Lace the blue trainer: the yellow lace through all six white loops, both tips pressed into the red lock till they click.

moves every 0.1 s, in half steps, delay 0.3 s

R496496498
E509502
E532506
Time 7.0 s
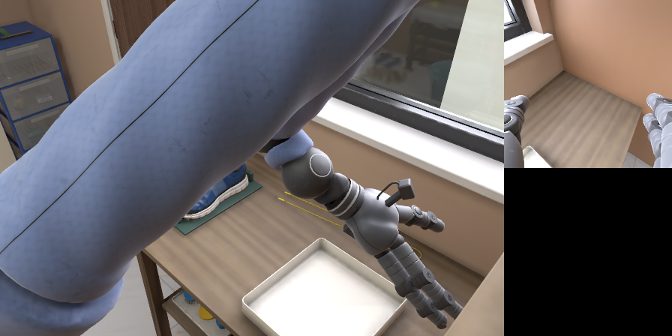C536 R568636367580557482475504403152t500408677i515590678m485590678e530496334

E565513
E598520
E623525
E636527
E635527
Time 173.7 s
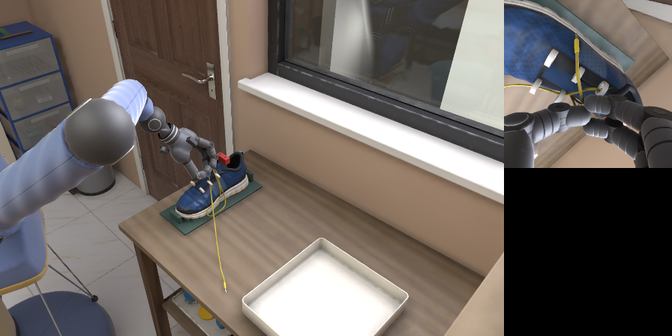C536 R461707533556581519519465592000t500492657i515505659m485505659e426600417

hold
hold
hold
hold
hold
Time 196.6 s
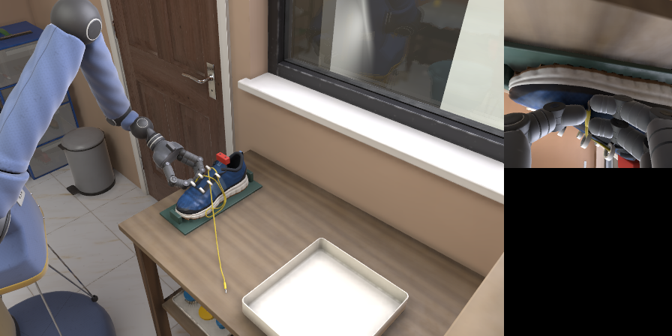C536 R446725537570552451558501582001t500487658i515511660m485511660e385585525

Rt500502497i500497497m500497497
R502500498t500505496i500495496m500495496
hold
R498496498501500506500t500509495i500494497m500493497
R496492496502500518500t500510494i500493496
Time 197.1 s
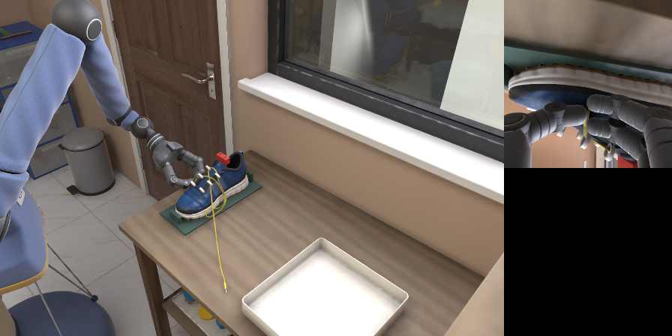C536 R446725537570552451558501582000t500488657i515508660m485508659e385585525

R494488495501500526500t500511494i500492496m500491496
R492486495501498528500
R491488495501498528500
R489490495501500524500
R486496496500502516500
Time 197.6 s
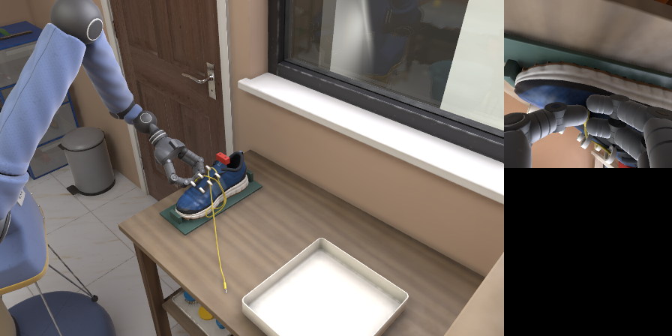C536 R445724536562562451557508582000t500488658i515508659m485509660e388582517

R486502498
R486502500e498500504
R488502501
R490500499
hold
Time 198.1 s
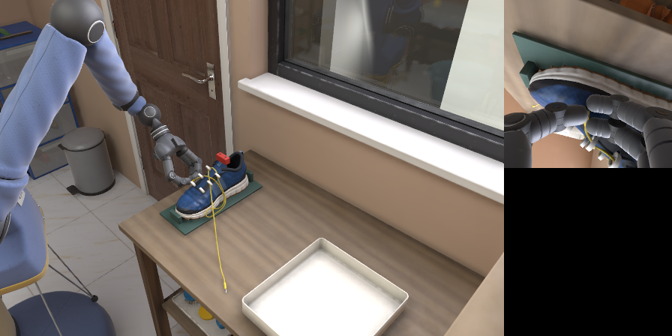C536 R442724535551571451555517582000t500488658i515508660m485508660e393578506

hold
hold
R488494501511500511500
R478490502524500521500
R472486499527498525500
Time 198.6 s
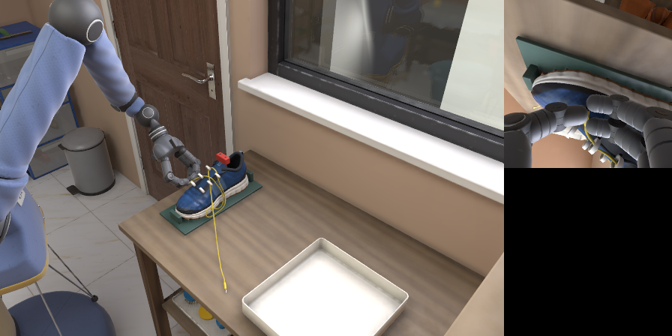C536 R441724535552570451555516582000t500488658i515508660m485508660e392578507

R470488503525498527500
R459486509523496531500e564514376
R446484516519490532500e565524389
R433482523511484531500
R420478531505480531500
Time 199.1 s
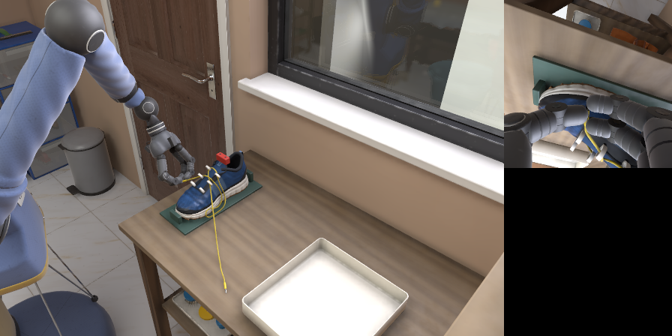C536 R434722536536587467551511585000t500488658i515508660m485508660e400574483

R411476536501476528500
R411476536501476528500e503500490
R412478534501476528500e505502492
R412478534503474530500t500511492i500493496e509508493
R414480535505474529500e515512494
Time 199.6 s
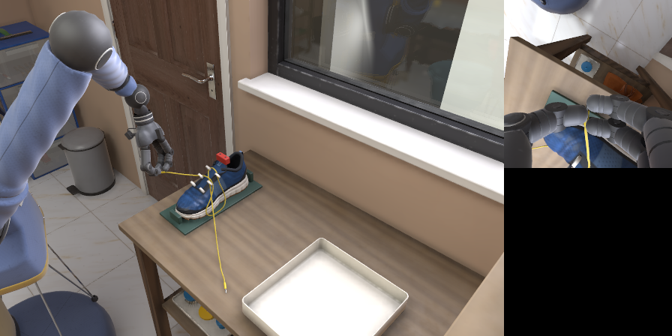C536 R414717543516596478532516593000t500488658i515508660m485508660e408577466

R414478535505474529500e519514494
R412480534505474529500e521516496
R409480536507474529500e524520499
R411480536509474527500e528524499
R412478534509474527500e532528500
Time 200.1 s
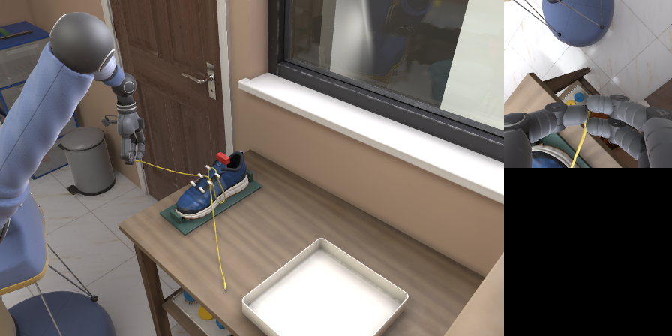C536 R390711552495598482504518598000t500488658i515508660m485508660e409577465

R412480534511474527500e534532502
R416482535511476527500e536534506
R430484528509482523500
R447488520508486517500
R471492511
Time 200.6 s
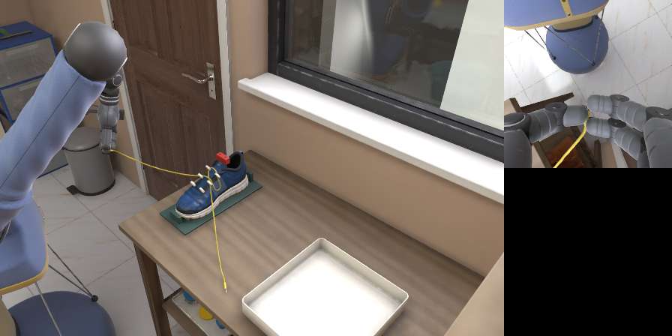C536 R367706562476596487477507597000t500488658i515508660m485508660e414582467

R489498505502498504500
hold
hold
hold
R496498500
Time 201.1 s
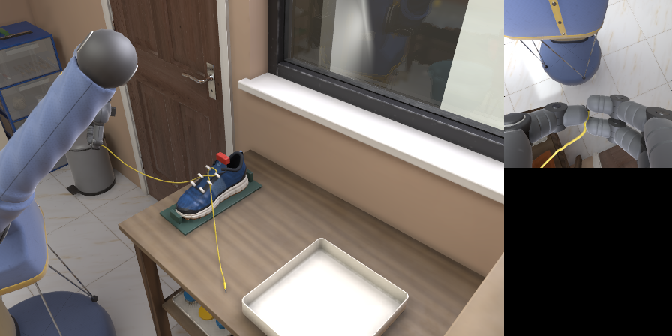C536 R358704565468594489468500595000t500488658i515508660m485508660e419587468

hold
R496500500
hold
hold
hold
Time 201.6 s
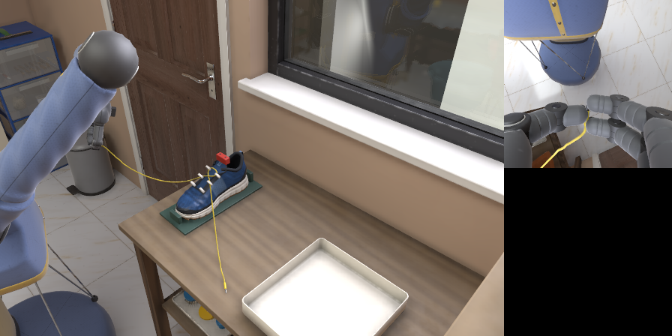C536 R358704565467594489468500595000t500488658i515508660m485508660e419587468

hold
hold
hold
R515514474504484496500
R534528445511466493500t500512491i500493497e489482456
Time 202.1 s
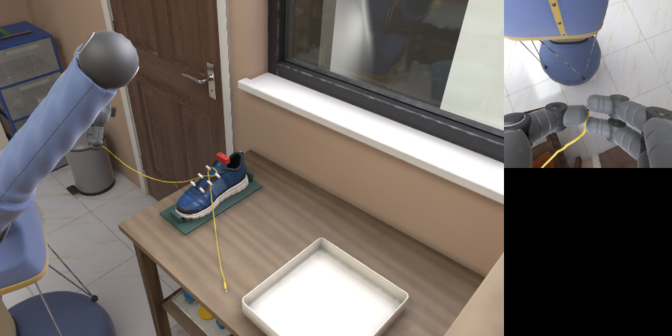C536 R358704565467594489468500595000t500488658i515508660m485508660e419587468

R542534432513460491500
R542534432511460489500
R542534434509458489500e489486453
R542534434509458489500e489488453
R542532434509460489500e491492453
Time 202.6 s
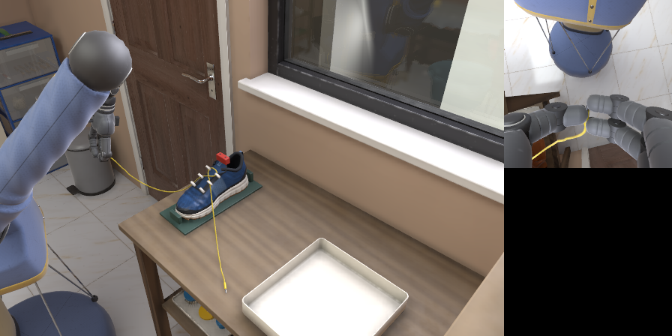C536 R365711553474596490447495584000t500488658i515508660m485508660e418585460

R541532436507460491500e493494455
R542534434505458491500
R541534436503458488500
R541532436503458488500
R541532436503456490500e503506452
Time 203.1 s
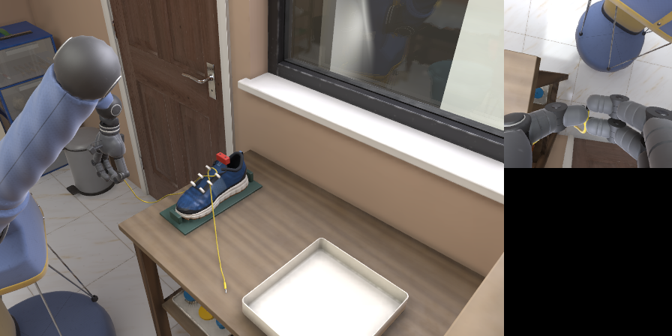C536 R378720535486599491418493557000t500488658i515508660m485508660e416583447

R546530435505452492500e504514442
R543526440505452494500e500512442
R522520462500466498500e457462489
R505512489498482500500e403408543
R502500498500490498500e370390564
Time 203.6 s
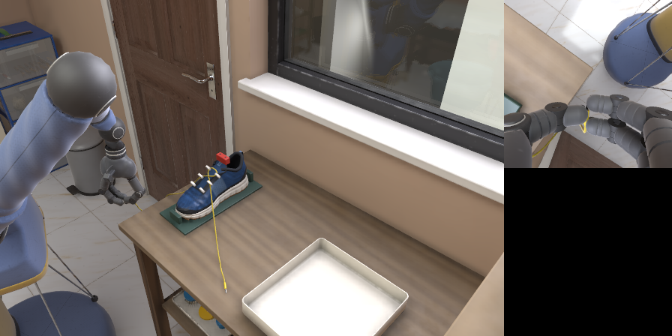C536 R391730517497600493402498518000t500488658i515508660m485508660e417585433

R511490491e368404550
R516490486502496498500e415444525
R513498489502494500500e470480503
R509502493502492500500e494496497
R507502495502492500500e498500496
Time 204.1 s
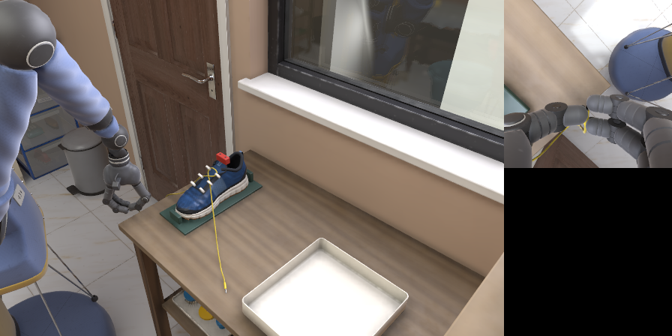C536 R395732513499600493400499503000t500488658i515508660m485508660e392565441

R503500494500494500500e505504491
R503500492500494500500e514510485
R505500492500492500500e518510482
R505500492500492500500e518510484
R505502494500492500500e516512484
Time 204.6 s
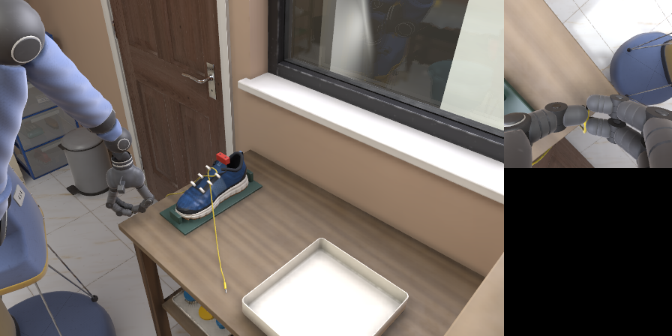C536 R397733510498600494400498496000t500488658i515508660m485508660e387562441

R505502494500492500500e516512482
R505500492500494500500e516512482
R511502487502488500500e525516471
R528510467504470500500e550542431
R544516449504454500500e568568393
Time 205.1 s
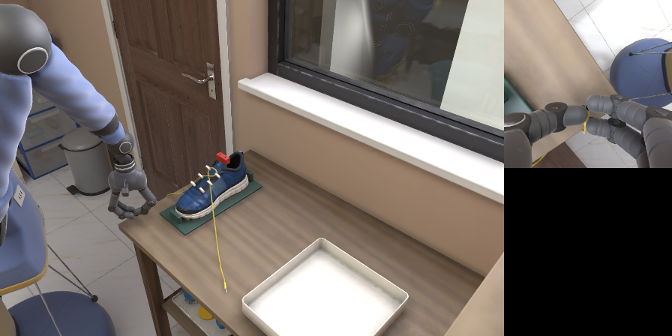C536 R399733508498600494401497489000t500488658i515508660m485508660e391565437

R551518439506452499500i500494498e567584373
R549516437506456497500e553586371
R552510435502464496500e540586378
R554506436500472496500e529586387
R555504438498478496500e520582396
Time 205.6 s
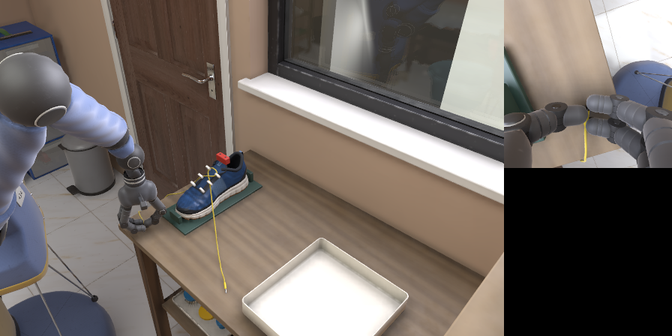C536 R410737497498600499410498457000t500488658i515508660m485508660e404578415

R553504438498482498500e514580407
R544502449498484498500e511574423
R533500461498488498500e510566443
R516500480e510542469
R505498494
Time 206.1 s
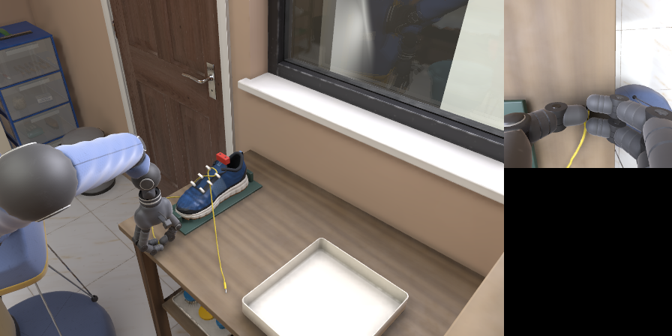C536 R425740479499600501422500437000t500488658i515508660m485508660e410601384

hold
hold
R498496500498500500500
hold
Rt500507495i500497499m500495498
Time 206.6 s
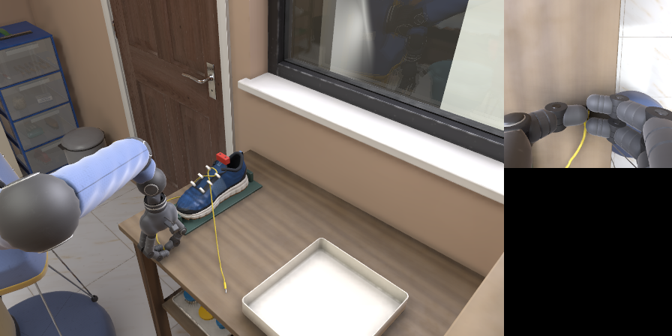C536 R428740475500600500425500434000t500488658i515508660m485508660e412610376

R498498502t500501500i500499500m500499500
Rt500499500i500501500m500501500
Rt500497500i500503500m500503500
Rt500496500i500505500m500504500
Rt500493500i500509500m500508500
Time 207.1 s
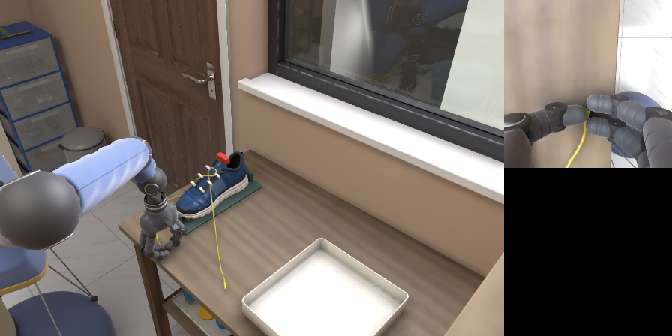C536 R428740475500600500425500434000t500488659i515508661m485508660e412609376

Rt500493500i500510500m500509500
hold
hold
hold
hold
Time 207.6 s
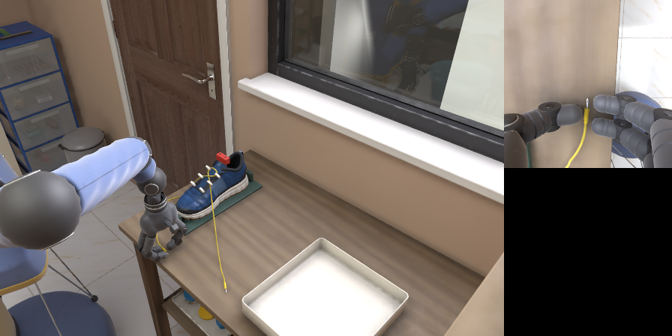C536 R428740475500600500425500434014t500480659i515517660m485517660e412609377

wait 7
R500496502
hold
hold
hold
R477478528e518522498
R456460551e533532508
R452468553e538530518
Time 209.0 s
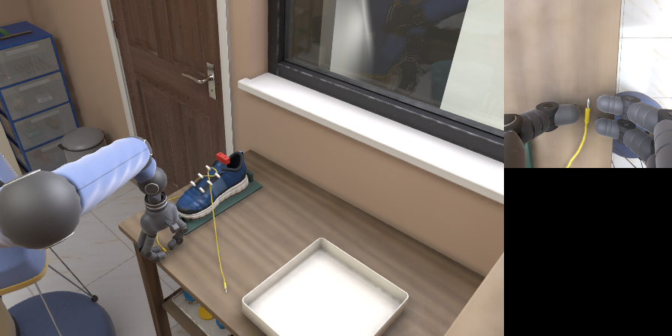C536 R429740475500600500425500434018t500479658i515520661m485519660e412609377

R459482544e534522520
R477492526502500500500
hold
hold
R495502509500512500500
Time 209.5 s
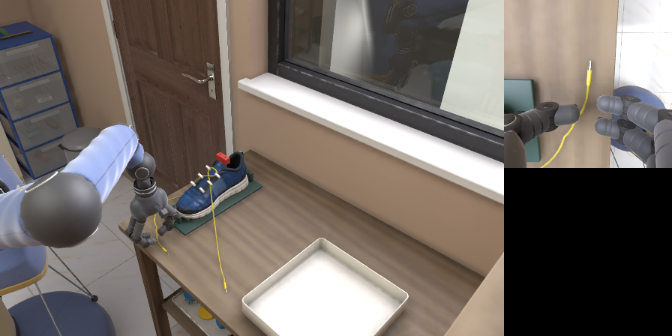C536 R420734485501600500425500434018t500479658i515520661m485519660e419614382

R494506519500526500500
R493508523500532502500
R493506523500532502500
R493506523500532500500
R493508523500532500500e512496519
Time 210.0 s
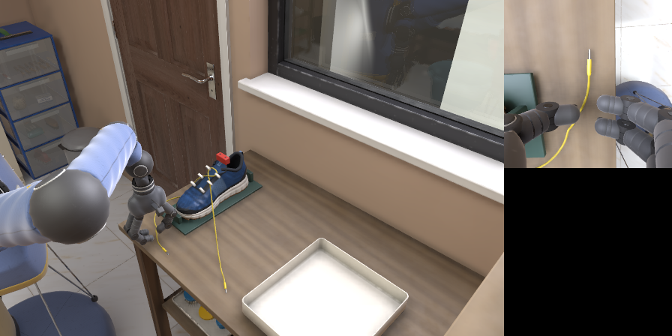C536 R419735488500600500419500441018t500479658i515520661m485519660e421614384

R494508521500532500500
R494506521500530500500
R494504517502524500500
R495502511502518500500
R495500506
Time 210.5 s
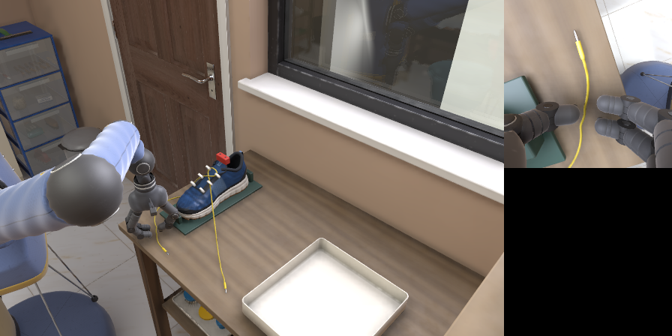C536 R418737494500600500405499469018t500479658i515520661m485519660e425612392

R498498504500502500500
hold
hold
R498498500
R498500500
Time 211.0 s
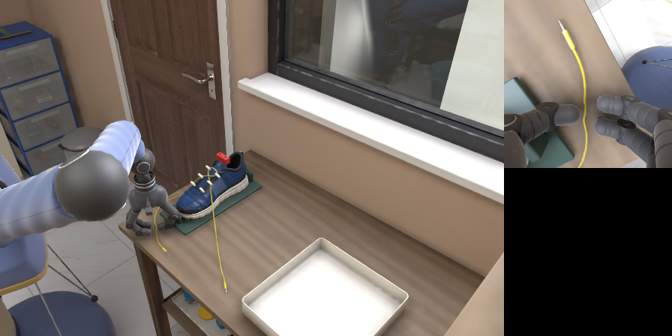C536 R417739497499600500402499482018t500479658i515520661m485519660e427612395

R500504500500500498500
R500504500
R500504500
R500504500498500500500
R498506502
R498506502
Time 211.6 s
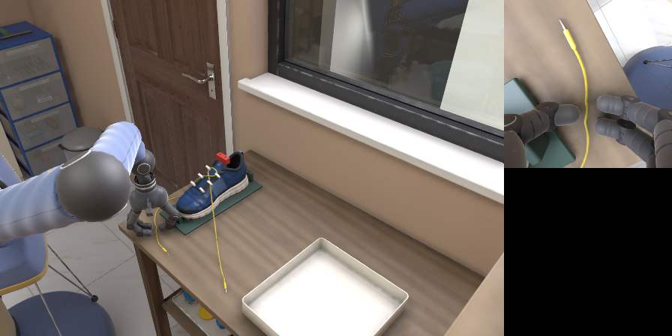C536 R417740497500600501402500482018t500479658i515520661m485519660e427613395

R498506500
R498498500
hold
hold
hold
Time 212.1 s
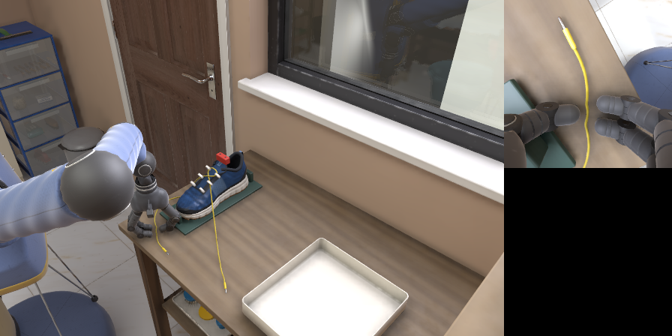C536 R417741497500600500402500482018t500479658i515520660m485519660e428614396

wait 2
Rt500506500i500496500m500496500
Ri500495500m500495500
Rt500506500i500495500
Rt500504500i500495500m500495500
Rt500503500i500495500m500495500
R498500502t500503500i500495500m500495500
Rt500503500i500495500m500495500
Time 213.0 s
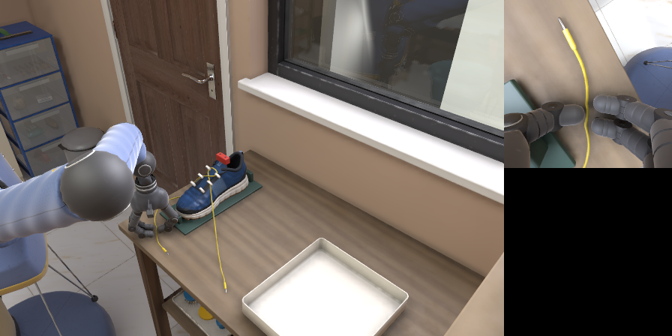C536 R417741497500600500402500482008t500485658i515515660m485515660e428614396

Rt500503500i500495500m500495500
Rt500504500
Rt500500499i500499500m500499500
Rt500503498i500497499m500498499
Rt500505497i500495498m500495498
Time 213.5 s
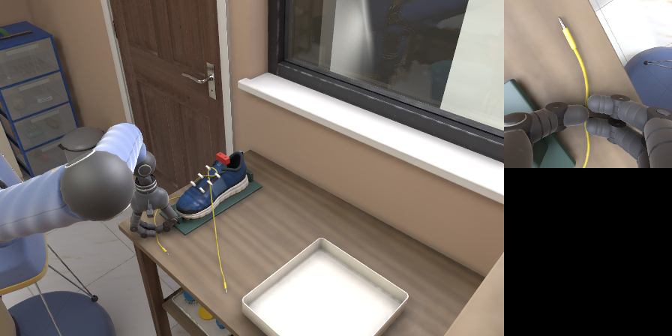C536 R417741497500600500402500482000t500489658i515508660m485508660e428614396

Rt500506497i500495498m500495498
Ri500496498m500496498
Rt500505497m500496498
Ri500495498
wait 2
R498490498t500506497
